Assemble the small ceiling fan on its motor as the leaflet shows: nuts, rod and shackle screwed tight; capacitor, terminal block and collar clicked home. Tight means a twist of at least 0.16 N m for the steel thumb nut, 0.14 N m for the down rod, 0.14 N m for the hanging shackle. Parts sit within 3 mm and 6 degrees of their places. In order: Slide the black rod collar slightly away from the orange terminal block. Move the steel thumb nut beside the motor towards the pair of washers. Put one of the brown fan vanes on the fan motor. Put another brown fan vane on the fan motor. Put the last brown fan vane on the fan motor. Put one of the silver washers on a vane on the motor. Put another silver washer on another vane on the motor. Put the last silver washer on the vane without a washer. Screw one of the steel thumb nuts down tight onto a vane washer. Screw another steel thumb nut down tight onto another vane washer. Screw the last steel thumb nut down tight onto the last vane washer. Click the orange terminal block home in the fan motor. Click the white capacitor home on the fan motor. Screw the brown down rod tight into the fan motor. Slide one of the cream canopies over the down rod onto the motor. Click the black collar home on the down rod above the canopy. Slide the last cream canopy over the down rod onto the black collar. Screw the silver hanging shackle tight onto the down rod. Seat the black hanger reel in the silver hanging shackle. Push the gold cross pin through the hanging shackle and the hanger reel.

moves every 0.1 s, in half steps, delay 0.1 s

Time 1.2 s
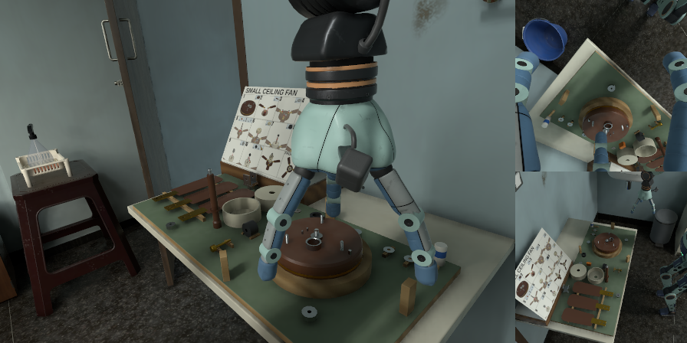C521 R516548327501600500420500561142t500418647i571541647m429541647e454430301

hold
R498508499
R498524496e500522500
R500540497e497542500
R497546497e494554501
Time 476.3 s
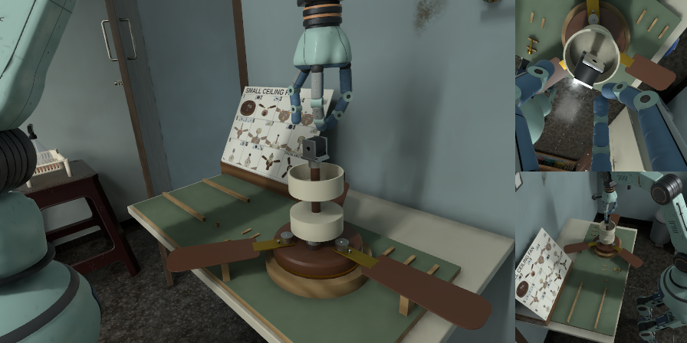C521 R524530393500600500562500421040t500435647i508505647m491505647e440450382

R455500482500504500500
R437506480500508500500t500516500
R425514481500510500500t500511500i505503500
R418530490500512500500t500512500
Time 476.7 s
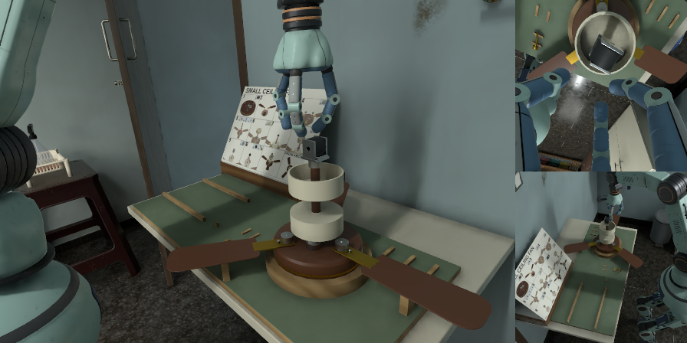C521 R512532389501600500557500418042t500454647i518510647m482511646e429444380

R418546500499514502500t500512500
R426560512500514503500t500513500
R434570521500516503500t500513500
R441576529500516500500
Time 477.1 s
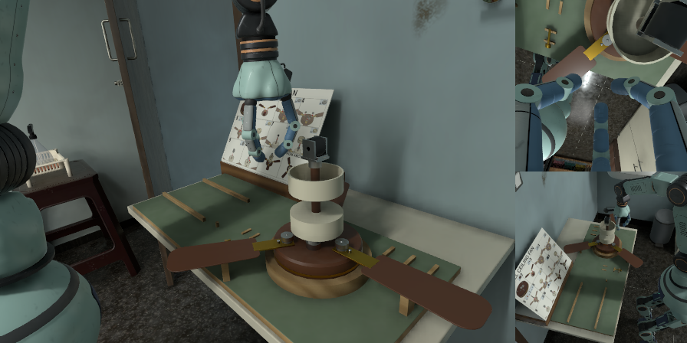C521 R496544391500600500548500412033t500470647i519511646m481511647e420441381

R444576532500516500500t500502498i495497498m505497498
R445576533500518500500t500504500i499500500m500499500
R446578531500518500500t500504499i497498499m503498499
R445578533500516500500t500507499i494497498m506497498
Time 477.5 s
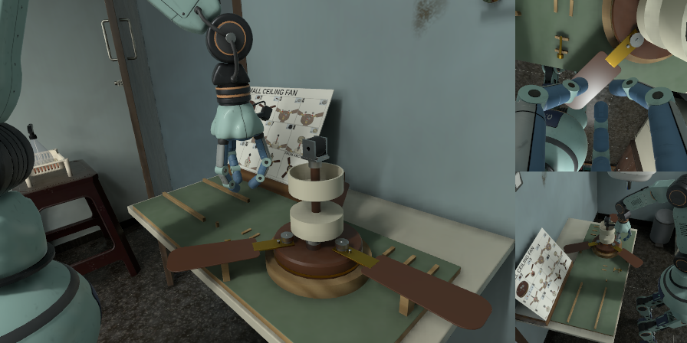C521 R483561398500600499536499407025t500477646i517510646m483509646e420442383

R444576532502516501500t500502500i502501501m498501501
R445576530502516501500t500500501m497502501
R448574530500514500500
R452566528501510498500
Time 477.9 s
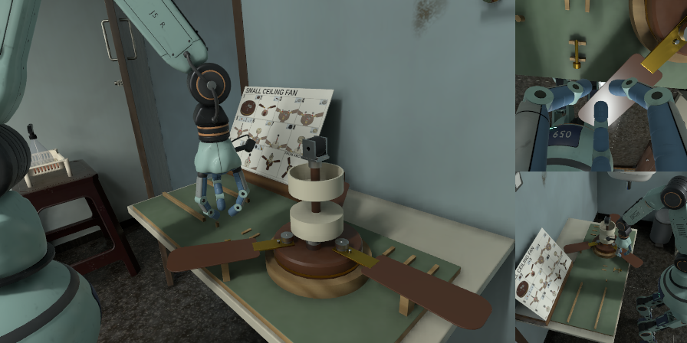C521 R472578405499600499525499403025t500479647i518510647m482510646e425445388

R458558523501508498500
R467546519500508500500
R475534516
R487518507
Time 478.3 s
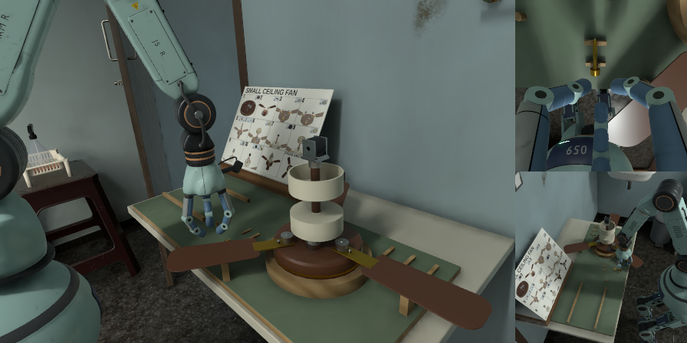C521 R464589409500600499520499402027t500478647i519511647m481511646e429448394

R496506502
hold
hold
R496516499500502500500
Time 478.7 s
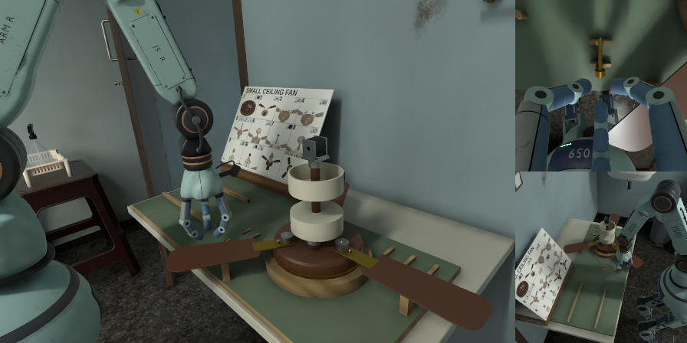C521 R463589409500600500520500402027t500478647i519511647m481511646e429448394

R493534497500504500500
R494540498
R498538499
R498532499
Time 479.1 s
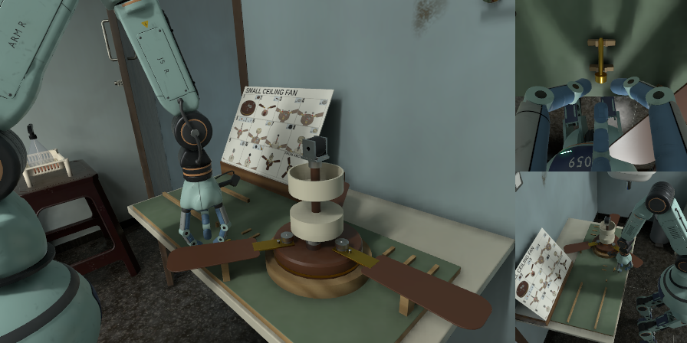C521 R462598409500600499518499402027t500478647i519511647m481511646e435453398

R500526500
R500514500
hold
hold
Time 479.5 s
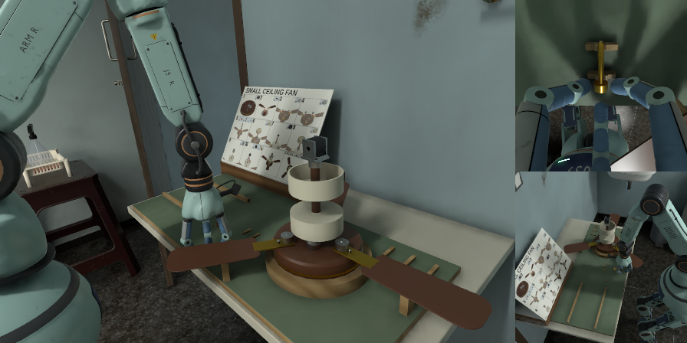C521 R462601409500600499518500402027t500478647i519511647m481511646e438455399

hold
Rt500505500i495497500m509495500
R502500501
Rt500506500m504498500
Rt500505500i495497500m504498500
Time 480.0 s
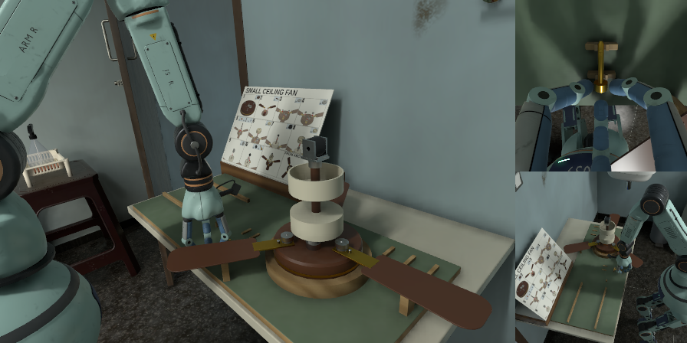C521 R463601409500600500518500402016t500482647i515509647m488507647e438455399

Rt500502499i497498499m502499499
Rt500504497i493495496m507496497
Rt500507495i490493493m509494494
Rt500508496i491493494
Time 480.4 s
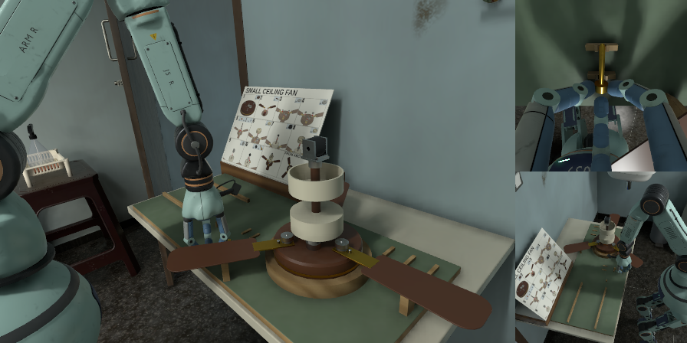C521 R463601409500600500518500402011t500484646i513508647m492505645e438455399

Rm505497497
hold
Ri493492496
hold
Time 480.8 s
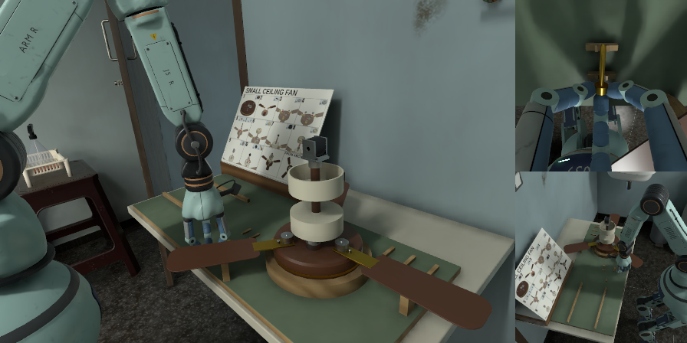C521 R463601409500600500518500402006t500485646i512509646m497502642e438455399

Rm498501500
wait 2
Rm498501500
Rm498501500
Rm498501500
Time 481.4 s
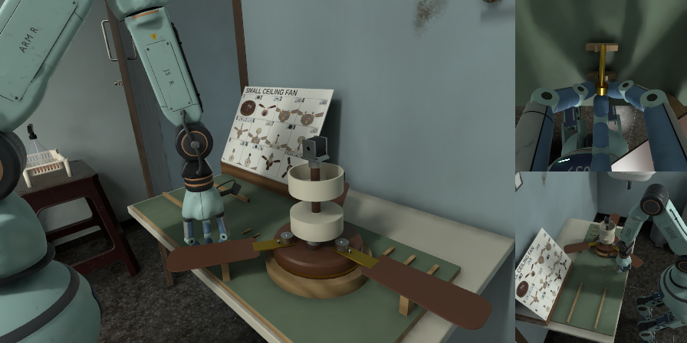C521 R463601409500600500518500402008t500485646i512509646m494503642e438455399

Rm498501500
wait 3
R504470498
R509438495
R523414485
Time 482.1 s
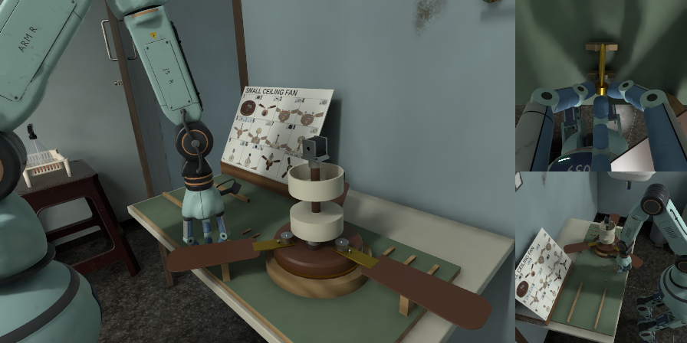C521 R463596409500600500518500402009t500485646i512509646m493504642e433451396

R539402477
R554394471
R560394466
R566396463
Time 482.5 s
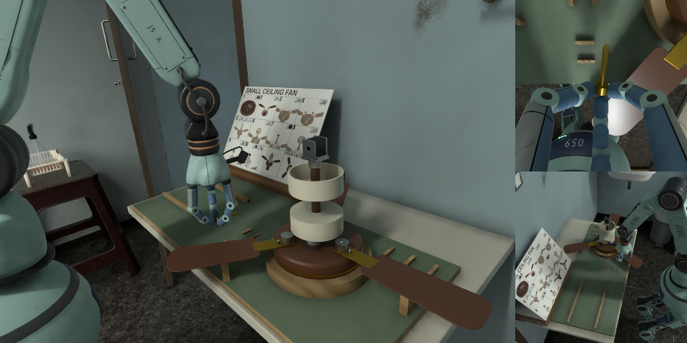C521 R472575403500600500518500402009t500485646i511509646m492504642e421442386

R570400461500500500500
R576406456
R583416454
R584430452
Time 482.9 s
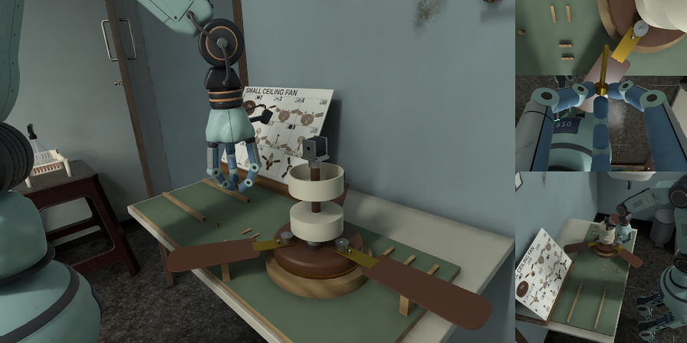C521 R489552393500600501518501402009t500485646i511509646m492504642e418441381

R583442454
R570456461
R551470472
R528484484
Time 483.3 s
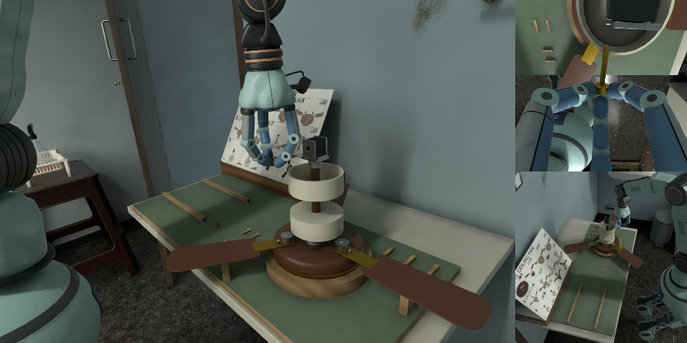C521 R503542385500600500518500402009t500485646i511509646m492504642e425443380

hold
hold
hold
R500502503503494497500
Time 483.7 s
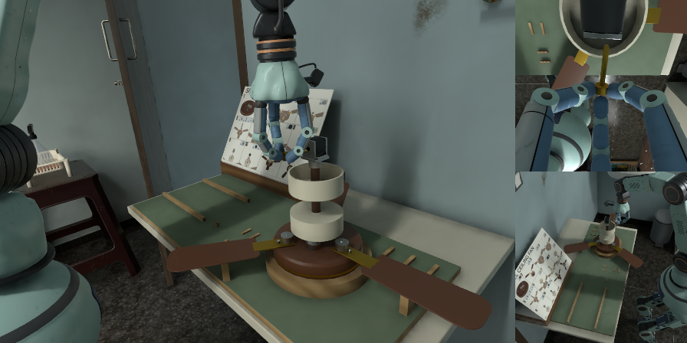C521 R505541384500600500518500402009t500485646i511509646m492504642e426443379

R500502503505490494500
R500502503
R500502503501498498500
hold
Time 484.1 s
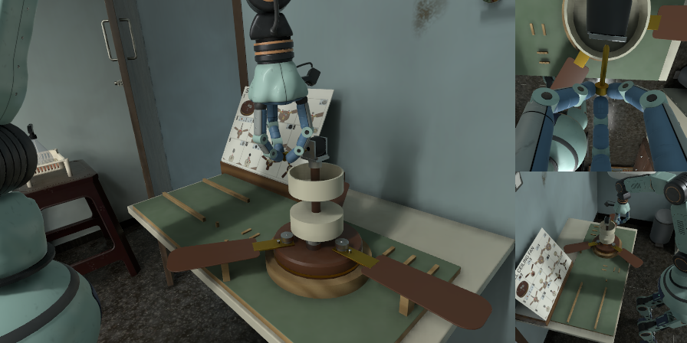C521 R506541385503600502523501403009t500485646i511509646m492504642e425443379

hold
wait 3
R498500499
R500500500502502501500
hold
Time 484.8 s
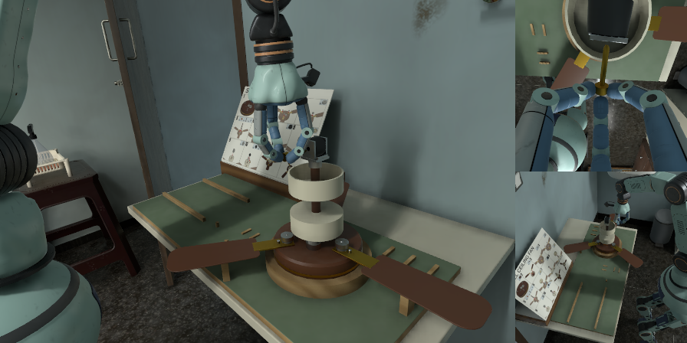C521 R506541385503600503522502403009t500485646i511509646m492504642e425443379

R504500501500500500500
R505500504
R505500504
R505500504
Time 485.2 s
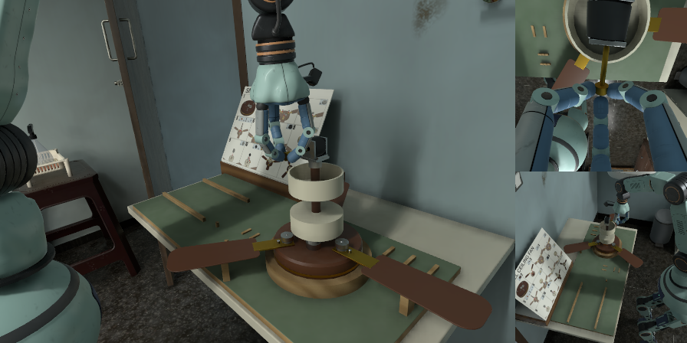C521 R506541386503600503522502403009t500485646i511509646m492504642e426443379

R505500504
R505500504
R505500504
R505500504
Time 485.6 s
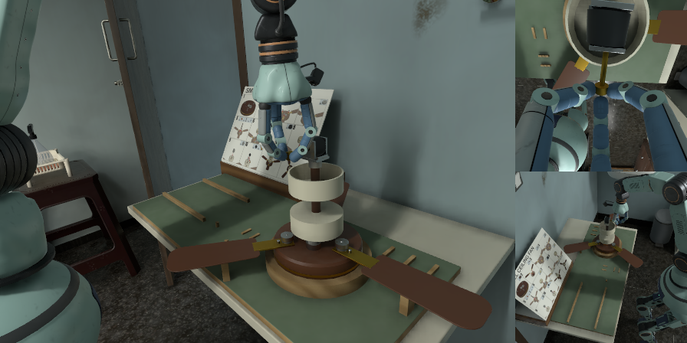C521 R507541386503600503522502403009t500485646i511509646m492504642e427443380

hold
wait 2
R502500501
R505500504
R508500506
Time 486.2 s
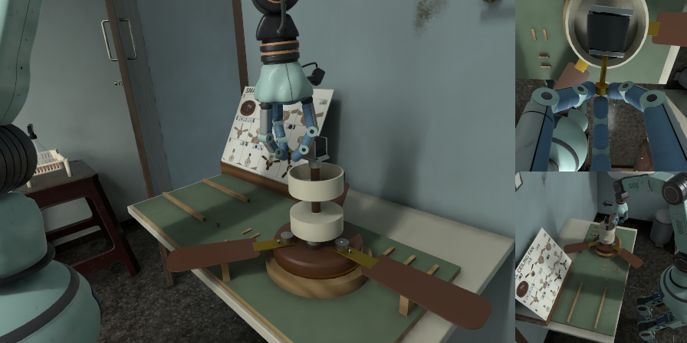C521 R508541387503600503522502403009t500485646i511509646m492504642e427444380

R509500505
R507500503
R508500506
R508500506
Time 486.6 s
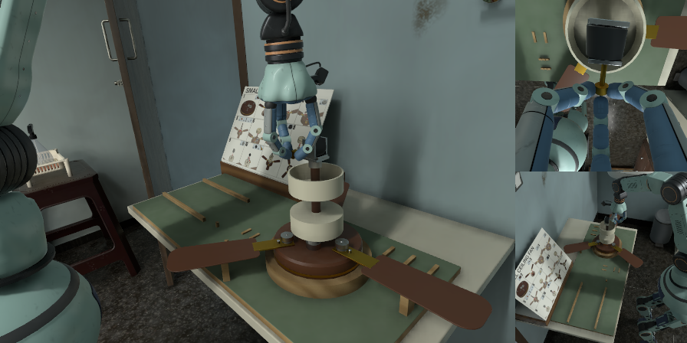C521 R510541388503600503522502403009t500485646i511509646m492504642e429444380

R508500506
R508500506
R508500506
R508500506
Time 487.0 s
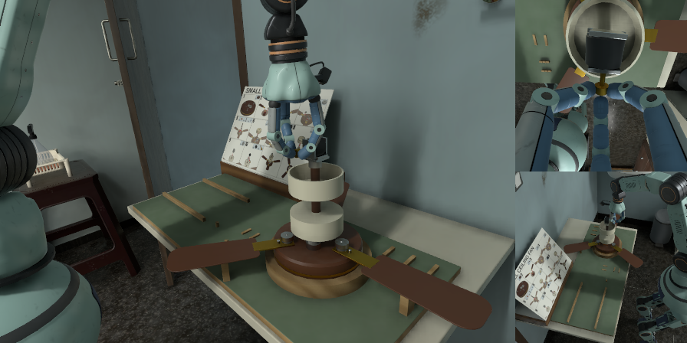C521 R511541389502600503522502403009t500485646i511509646m492504642e430445381

R508500506
R506500505
R506500505
R506500505
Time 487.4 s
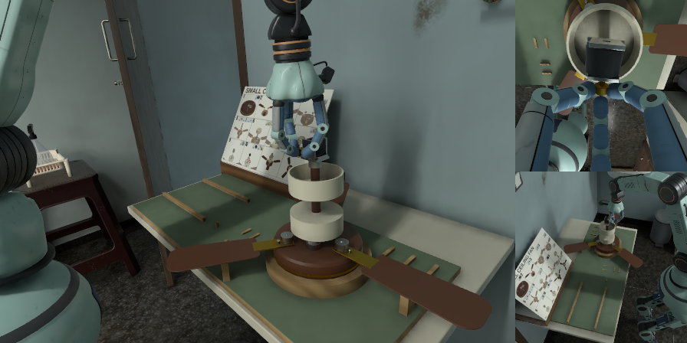C521 R513541391502600503522502403009t500485646i511509646m492504642e432446381

hold
hold
hold
Rt500497499i502501500m502499500
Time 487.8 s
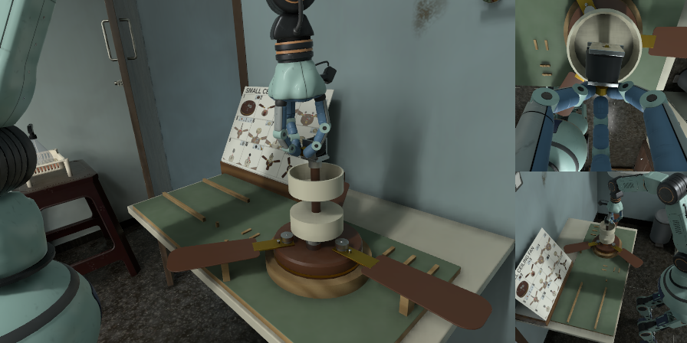C521 R514541391503600503522502403009t500485646i511509646m492504642e432446381

hold
Rt500497499
Rt500496500i502501500m502499500
Rt500496500i502501500m502499500
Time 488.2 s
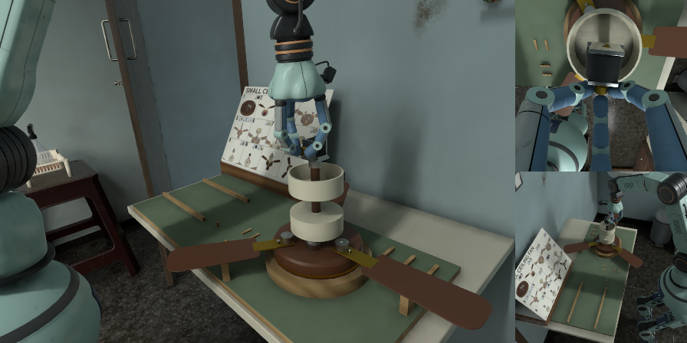C521 R514541391503600503522502403012t500481645i513510646m494503642e432446381

Rt500495500i503501500m502499500
Rt500495501i503500500m502499500
Rt500494501i503500499
Rt500494501i503500500m501500501
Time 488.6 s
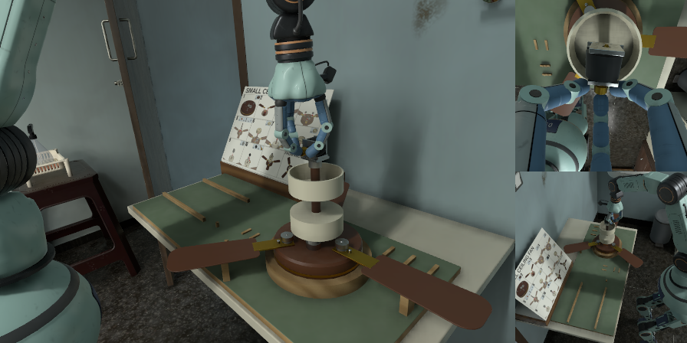C521 R514541391503600503522502403016t500475646i516511646m496502642e432446381

Rt500494501i503501500m500500501
Rt500494501i503501500
Rt500494501i503501500m499501502
Rt500495500i503501500
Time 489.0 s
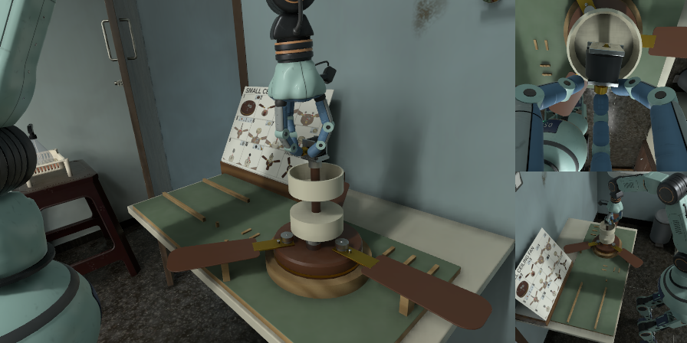C521 R514541391503600503522502403025t500467647i520512646m496502644e432446381

R500500500499500502500t500495500i503502500m499501501
R500500503497500503500i503502501m498501502
R502502504i504502501
R505502504497500503500
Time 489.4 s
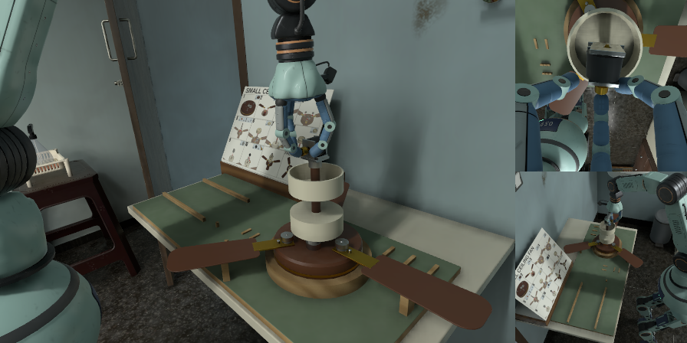C521 R514541391501600502522501403031t500463647i523514646m494504646e433447381

R506500505i503501500
R506500505499500502500i503501500
R505500504i503502500
R505500504i503502500
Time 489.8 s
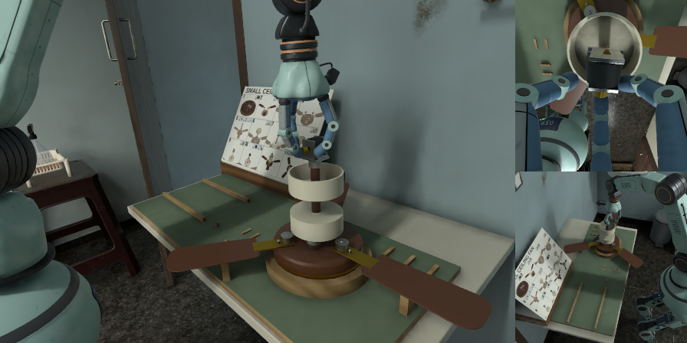C521 R515542392500600500522501403034t500463647i526515647m493504647e435448382

R506500505i503502500
R506500505i503502500
R505500504i504502500
R505500504
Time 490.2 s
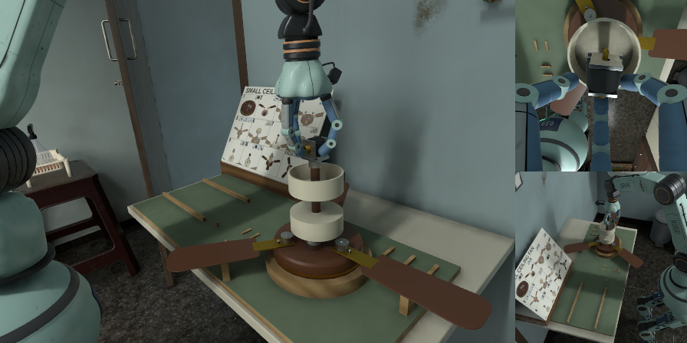C521 R516541393500600500522501403038t500462647i530518647m493504647e436448382

R506500505i504502500
R506500505
Rm503499498
R498502499m505498498
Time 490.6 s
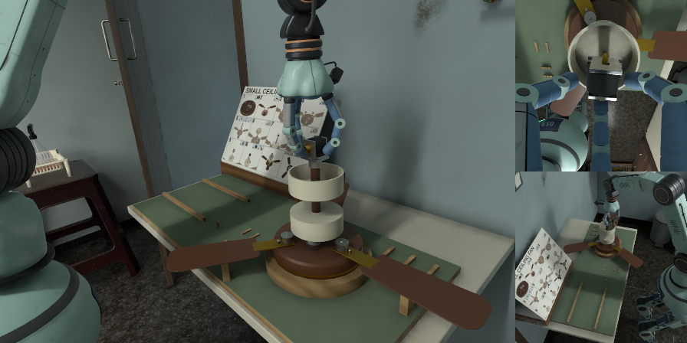C521 R517541394500600500522500403042t500462647i533519647m490505648e436449382

R498502499
Rm505497498
Rm505497497
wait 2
R494500495498500499500t500497500i502501500m476514500
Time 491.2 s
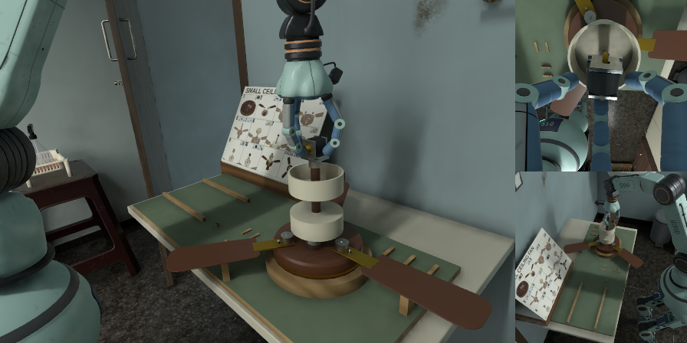C521 R516542394500600500522501403041t500462647i534519647m492505647e436448382

R488496490t500493500i505503500m459524496
R481488485t500493500i505503500m463522498
R478476482m483510499
R478458482m499501501
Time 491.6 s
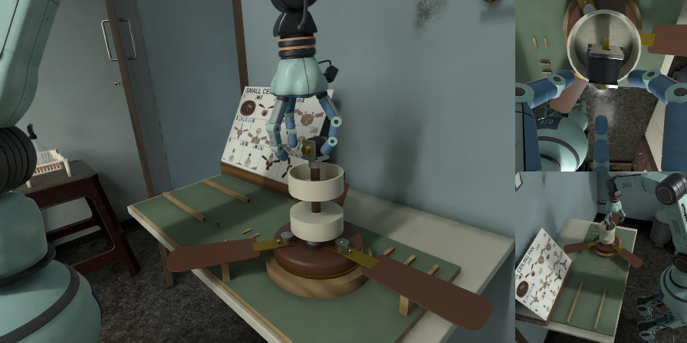C521 R512538390500600500522500403076t500455647i538522647m457525645e432446381

R480444484m504497501
R483436486
R485436490
R491444492
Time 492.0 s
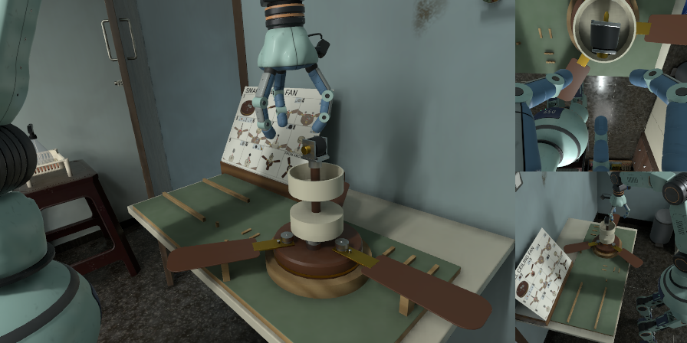C521 R509526388501600500522500403074t500455647i539522647m461523646e425443380

R495460496
R498480499
hold
hold
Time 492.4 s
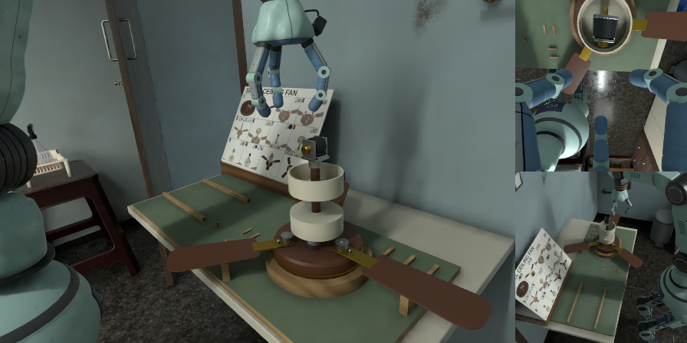C521 R508520387500600500522500403073t500455647i539522647m461522646e423442379

hold
R500500500
hold
hold
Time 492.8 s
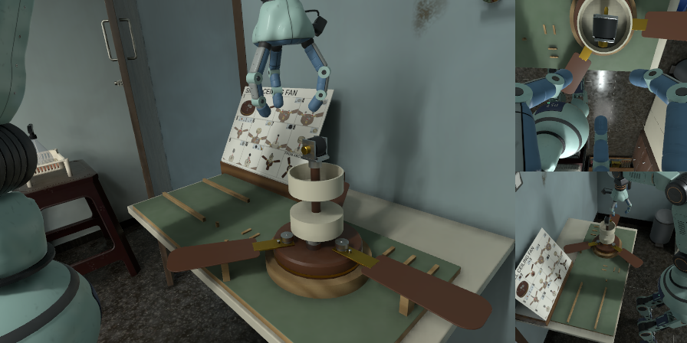C521 R508520387500600500522500403073t500455647i539522647m461522646e423442379

hold
hold
hold
hold
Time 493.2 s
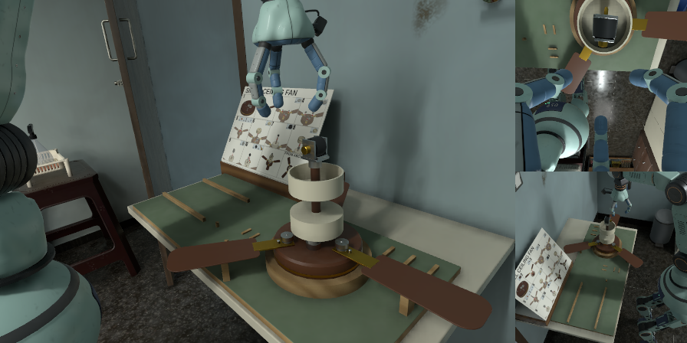C521 R508520387500600500522500403073t500455647i539522647m461522646e423442379

done
